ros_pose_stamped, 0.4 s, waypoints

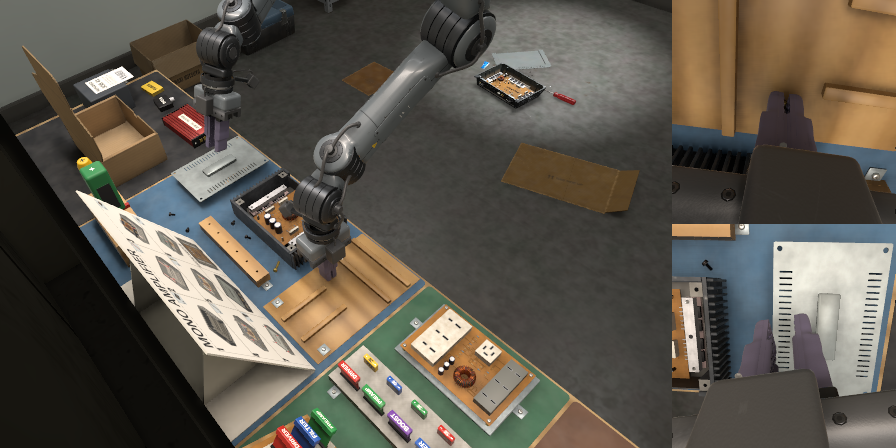R 276 -209 133, 34 7 -94, 20 -98 0, 18. L 280 159 15, 0 0 -100, 100 -3 0, 3. Base. Camera 645 677 868, -40 -53 -75, -74 66 -7
right_pose: {position: {x: 0.2764, y: -0.2092, z: 0.1327}, orientation: {x: -0.980, y: -0.098, z: -0.173, w: 0.018}}
right_gripper: {position: 0.0178}
left_pose: {position: {x: 0.2803, y: 0.1593, z: 0.0150}, orientation: {x: -0.719, y: -0.695, z: 0.000, w: 0.000}}
left_gripper: {position: 0.0026}
base: {forward: 0.0000, left: 0.0000, turn_left: 0.000}

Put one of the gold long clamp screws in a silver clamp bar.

right_pose: {position: {x: 0.2775, y: -0.1911, z: 0.1415}, orientation: {x: -0.973, y: -0.107, z: -0.204, w: 0.029}}
left_pose: {position: {x: 0.2821, y: 0.1574, z: 0.0351}, orientation: {x: -0.725, y: -0.689, z: 0.002, w: -0.001}}
left_gripper: {position: 0.0017}
